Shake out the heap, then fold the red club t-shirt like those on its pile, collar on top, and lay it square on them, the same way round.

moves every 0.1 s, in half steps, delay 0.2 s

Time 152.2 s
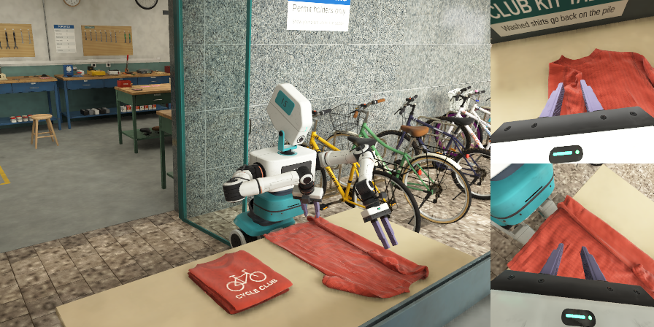C518 R580703704524588542590496457044e491659665 L656712651537578450420500440041e647644757

R487498447486528518500 L507504505502500502500
R489500447488528518500 L506504503
R491500447490528514500 L505502503
R491500449493532507500 L505504503502500502500
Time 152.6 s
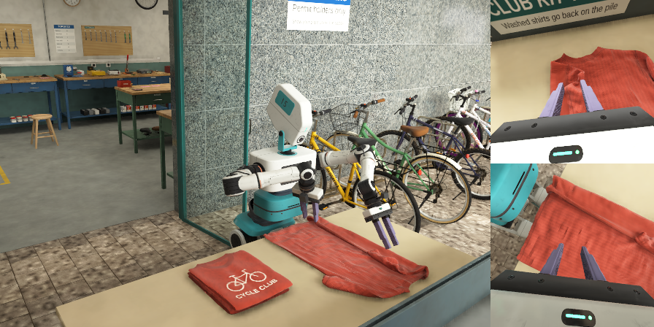C518 R577702692518594528579503439044e491653666 L658713653536579451420500440041e648645758

R493500450496534501500 L505504503
R495502450498536498500 L503504504502500502500
R495502450500536498500 L505504503
R495502448500536498500 L505504503502500502500
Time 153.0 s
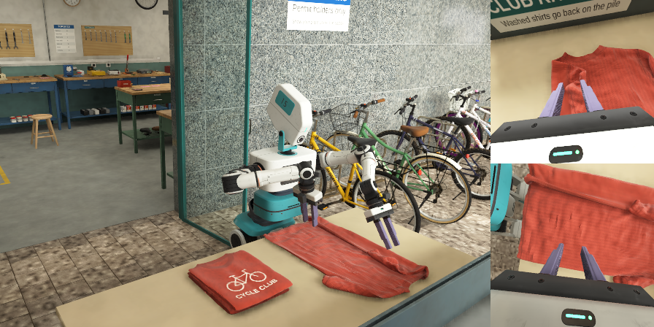C518 R575702681518597519562504422044e489652667 L659714653536580452420500440041e649645758

R495502448498536498500 L504504501
R495502450498534498500 L504502501
R497502450498534498500 L505502503502500502500
R497502448498536498500 L503504504
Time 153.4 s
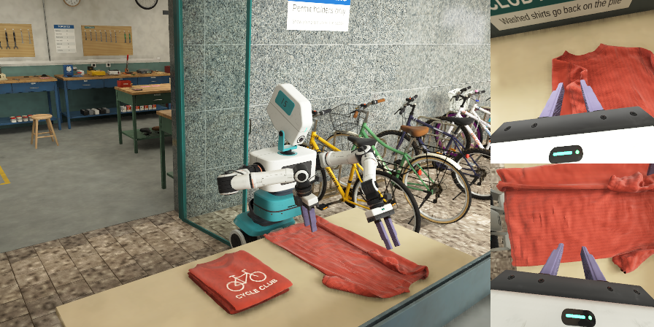C518 R574703671523596514541503409044e484653667 L659715654535581453420500441041e649646758

R497502448500536498500e494496503 L502504502502500502500
R499504448500536498500e496494503 L502504502
R501504447498536498500 L502504502502500500500
R501504447498536498500 L504504501502500502500
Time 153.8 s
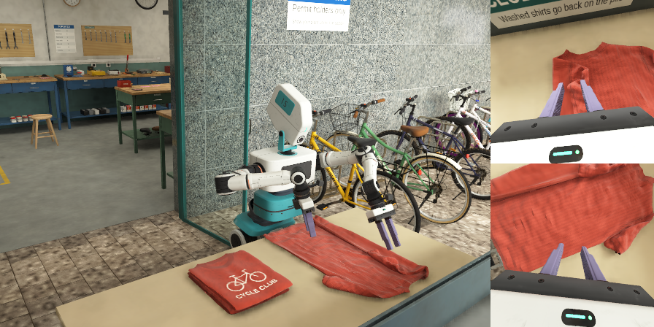C518 R573703658527596505511502401044e482653668 L660715654534582454420500441041e650646758

R501504447498536498500 L502504502502500502500
R503504447498534500500 L502504502
R505504447498536500500 L500504502502500502500
R507506447498536498500 L502506502
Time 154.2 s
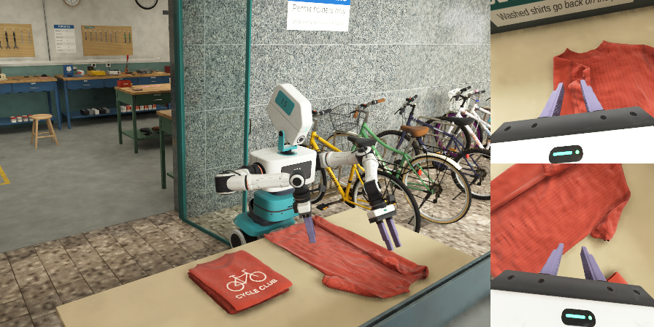C518 R573704648529596497487501401044e482653668 L661716655533583455420500441041e650647758

R507506447498536498500 L502506500
R509506444498536498500 L502506500502500502500
R513508444497534496500 L500508502
R516514443495534497500 L500510502
